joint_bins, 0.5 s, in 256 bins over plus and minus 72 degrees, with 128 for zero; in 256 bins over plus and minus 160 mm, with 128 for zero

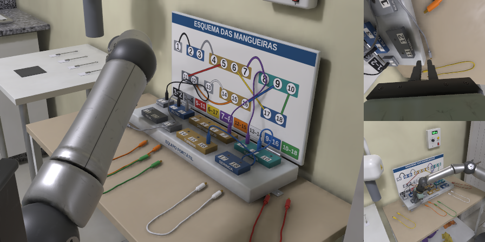R joints 19 59 43 59 -47 52 -13, 804 -3 102, 40 -1 -92, -53 81 -24, 14. Torso joints 457. Base. Camera -427 -232 639, 90 5 -43, 6 -100 1

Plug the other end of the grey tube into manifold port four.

129 140 131 123 124 125 117 33 128 128 128 128
